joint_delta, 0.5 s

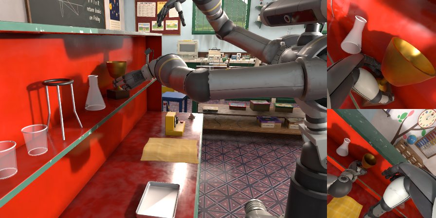R joints 127 41 -66 93 -99 105 -131, 585 -173 1343, 0 0 -100, 100 0 0, 81, tips 13 -10 103, 18 89 104, 3 90 105, -11 90 102, -24 88 86. L joints 95 0 -80 67 16 -75 161, 789 -119 1113, 75 -54 -38, -51 -84 19, 50, tips 12 -8 105, 19 -71 106, 6 -71 105, -8 -33 54, -18 -32 53. Torso joints 229. Camera 438 846 1291, 17 -94 -28, -98 -17 0

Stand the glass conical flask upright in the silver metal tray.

R499499499499499499499500 L459674574798503438408501t500500500i500500500m500500500r500499501l500499498
